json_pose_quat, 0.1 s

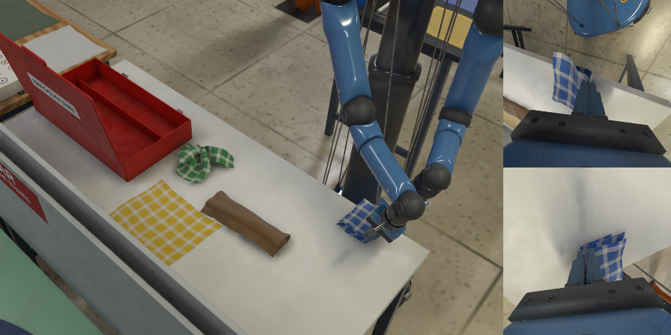R 470 47 36, -17 -33 -93, -38 -85 37, 7. L 378 92 49, -6 -38 -92, 37 85 -37, 3. Base. Camera 1490 -24 1305, -66 -20 -72, -31 95 3
{"right": {"position": [0.470, 0.047, 0.036], "rotation": [0.183, 0.960, -0.205, -0.050], "gripper": 0.007}, "left": {"position": [0.378, 0.092, 0.049], "rotation": [0.009, 0.191, 0.962, -0.194], "gripper": 0.003}, "base": [0.000, 0.000, 0.000]}

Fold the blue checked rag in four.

{"right": {"position": [0.474, 0.056, 0.027], "rotation": [0.188, 0.959, -0.205, -0.051], "gripper": 0.006}, "left": {"position": [0.382, 0.102, 0.040], "rotation": [0.009, 0.191, 0.961, -0.199], "gripper": 0.000}}
